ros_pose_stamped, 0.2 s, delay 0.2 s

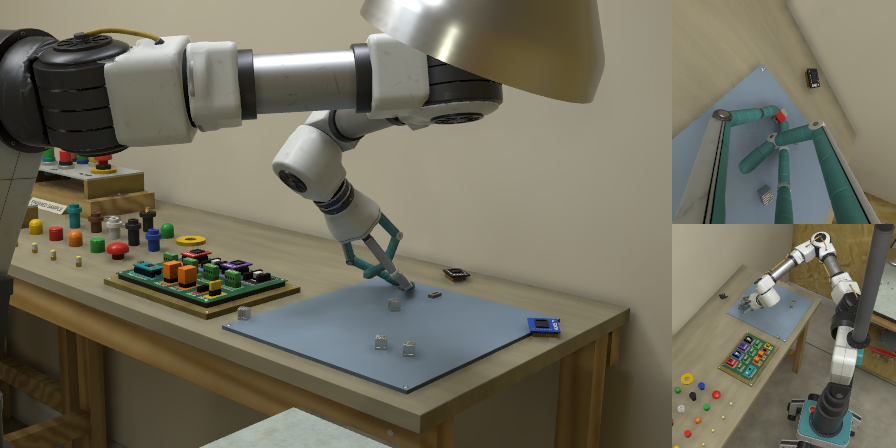R 611 -344 19, 65 -29 -71, -3 -94 35, 37, tips 0 -16 200, -38 -22 122, -13 7 200. Base. Camera -681 -868 418, 87 44 -22, 45 -89 2
pose: {position: {x: 0.6107, y: -0.3437, z: 0.0193}, orientation: {x: 0.923, y: 0.048, z: 0.341, w: 0.173}}
gripper: {position: 0.0374}
thumb: {thumb_x: 0.0000, thumb_y: -0.0163, thumb_z: 0.1998}
index: {index_x: -0.0380, index_y: -0.0221, index_z: 0.1220}
middle: {middle_x: -0.0131, middle_y: 0.0075, middle_z: 0.1997}
base: {forward: 0.0000, left: 0.0000, turn_left: 0.000}

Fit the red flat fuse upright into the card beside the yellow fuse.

pose: {position: {x: 0.6105, y: -0.3439, z: 0.0239}, orientation: {x: 0.923, y: 0.048, z: 0.341, w: 0.173}}
gripper: {position: 0.0222}
thumb: {thumb_x: 0.0000, thumb_y: -0.0091, thumb_z: 0.1981}
index: {index_x: -0.0378, index_y: -0.0221, index_z: 0.1223}
middle: {middle_x: -0.0063, middle_y: -0.0019, middle_z: 0.1962}
base: {forward: 0.0000, left: -0.0001, turn_left: 0.000}
